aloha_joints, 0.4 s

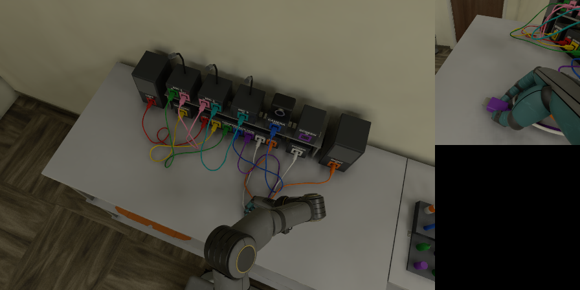R joints 144 -47 124 107 76 96 -103, 395 81 14, -50 26 -82, 46 89 0, 8, tips 13 24 104, 13 51 105, 6 37 55. Torso joints 494. Base. Camera 168 87 1000, 39 17 -91, 37 -93 -1
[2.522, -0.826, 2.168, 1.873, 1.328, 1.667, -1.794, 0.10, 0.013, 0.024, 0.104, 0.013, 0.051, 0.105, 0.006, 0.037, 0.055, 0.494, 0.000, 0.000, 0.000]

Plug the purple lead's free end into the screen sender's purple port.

[2.486, -0.713, 2.057, 2.027, 1.325, 1.630, -1.750, 0.00, 0.014, 0.038, 0.100, 0.015, 0.038, 0.101, 0.006, 0.038, 0.053, 0.494, 0.000, 0.000, 0.000]
